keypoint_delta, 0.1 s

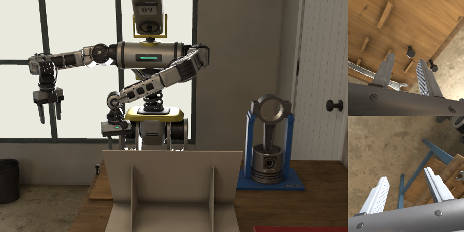R -508 525 1624, 0 100 0, 74 0 67, 60. L -227 630 1527, 0 100 -2, -96 -1 -29, 38. Base. Camera 737, 0 30 95, 100 0 0

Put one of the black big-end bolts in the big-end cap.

R501500500499500500499500499 L491521502499500501500500498 B500500500
